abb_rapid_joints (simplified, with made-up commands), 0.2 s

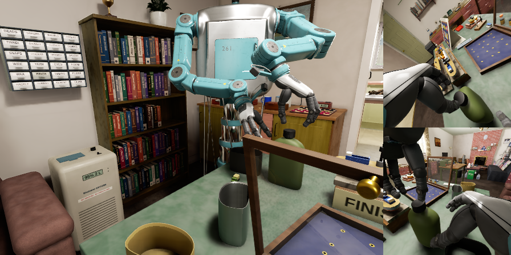R joints 37 7 -73 78 -15 -59 126, 506 56 144, 33 56 -76, 87 -50 1, 82, tips 15 -2 125, 21 95 126, 4 95 125. L joints 67 11 -82 70 32 -100 117, 544 132 208, 0 0 -100, -51 -86 0, 45, tips 16 -17 125, 22 -76 125, 4 -77 125. Torso joints 411. Base. Camera 1166 -112 350, -96 -10 -25, -10 99 -3
T_ROB_R: MoveAbsJ [37.4,7.4,-73.1,78.4,-14.7,-58.6,126.3], v10, fine, tool0;
T_ROB_R: g_MoveTo 81.9;
T_ROB_R: Set_thumb [15.0,-1.8,124.5];
T_ROB_R: Set_index [20.6,95.2,125.5];
T_ROB_R: Set_middle [3.6,95.0,125.1];
T_ROB_L: MoveAbsJ [66.6,11.4,-82.3,70.2,32.0,-100.2,116.6], v10, fine, tool0;
T_ROB_L: g_MoveTo 44.6;
T_ROB_L: Set_thumb [15.8,-16.9,124.5];
T_ROB_L: Set_index [21.5,-76.5,125.1];
T_ROB_L: Set_middle [3.7,-76.6,125.2];
Set_torso [411.2];
Set_base [0.0,0.0,0.0];

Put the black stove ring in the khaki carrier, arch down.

T_ROB_R: MoveAbsJ [39.8,8.0,-74.3,83.1,-7.7,-68.9,117.4], v100, fine, tool0;
T_ROB_R: g_MoveTo 90.4;
T_ROB_R: Set_thumb [15.3,-6.3,124.5];
T_ROB_R: Set_index [20.6,99.9,125.5];
T_ROB_R: Set_middle [3.6,99.5,125.0];
T_ROB_L: MoveAbsJ [67.3,16.0,-81.4,74.8,32.9,-101.4,115.9], v150, fine, tool0;
T_ROB_L: g_MoveTo 44.4;
T_ROB_L: Set_thumb [16.0,-16.6,124.5];
T_ROB_L: Set_index [21.5,-76.6,125.0];
T_ROB_L: Set_middle [3.7,-76.5,125.0];
Set_base [-0.1,0.1,0.0];
